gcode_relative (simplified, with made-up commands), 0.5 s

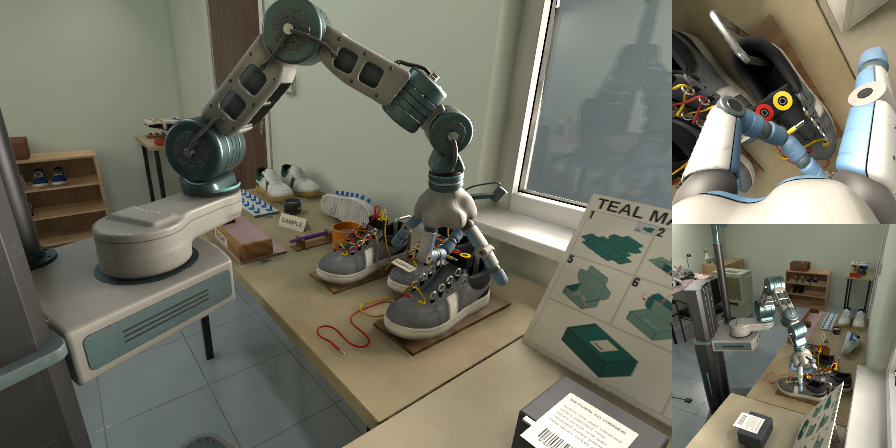R 449 -365 122, 15 -2 -99, -97 19 -15, 0, tips 0 -7 128, 115 0 145, 0 8 128, -114 0 146. Base. Camera -229 -583 456, 77 54 -35, 58 -82 0

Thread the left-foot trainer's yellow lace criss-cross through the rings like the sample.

G91 G1 X-35.2 Y17.0 Z-35.0 A-2.7 B-12.6 C4.1 S0.0
M100 (thumb) 0.0 2.0 -2.0
M100 (index) -5.6 0.0 3.4
M100 (middle) 0.0 -1.7 -2.1
M100 (ring) 7.1 0.0 4.7
